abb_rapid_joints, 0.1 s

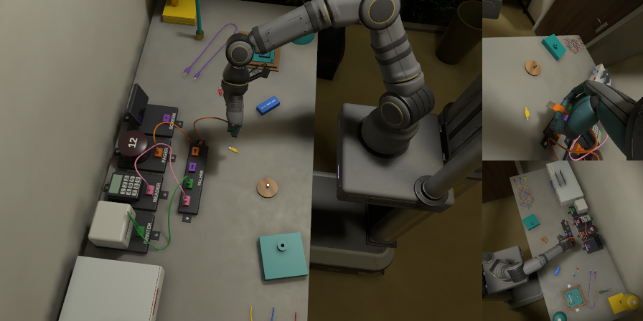R joints 46 38 59 95 0 58 -94, 487 73 132, 13 -8 -99, -11 99 -10, 5, tips 16 27 90, 15 50 91, 5 38 52. Torso joints 542. Base. Camera 437 622 1047, 2 -44 -90, -99 -12 4
MoveAbsJ [46.4,37.5,59.2,94.5,0.1,58.0,-94.0], vmax, fine, tool0;
g_MoveTo 4.9;
Set_thumb [16.0,26.9,90.5];
Set_index [15.1,50.3,91.4];
Set_middle [5.0,38.4,52.0];
Set_torso [541.5];
Set_base [0.0,0.0,0.0];

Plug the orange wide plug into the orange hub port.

MoveAbsJ [41.6,39.9,58.1,96.3,-5.9,35.8,-99.7], vmax, fine, tool0;
g_MoveTo 0.0;
Set_thumb [17.6,44.9,79.5];
Set_index [19.0,33.4,79.6];
Set_middle [5.0,37.7,52.5];
Set_base [0.0,0.1,0.0];
